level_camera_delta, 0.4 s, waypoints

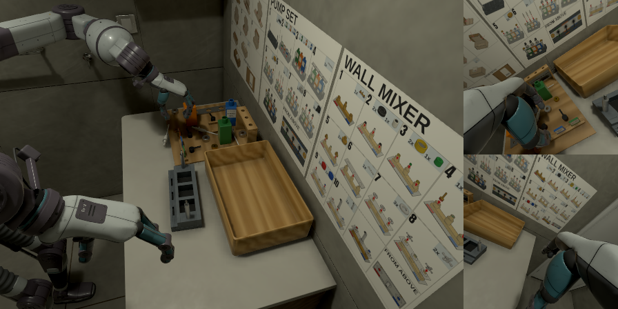R -183 501 264, 1 100 0, 99 -1 12, 119, tips 21 -14 152, 30 130 154, 6 130 154. L -194 656 907, -1 100 -1, -96 -1 -29, 50, tips 22 -22 153, 33 -92 155, 9 -93 154. Camera 1711, 2 69 72, 100 -2 0

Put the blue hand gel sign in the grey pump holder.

R500500500t500500500i500500500m500500500 L499560501500500501488t500494500i500507500m500507500
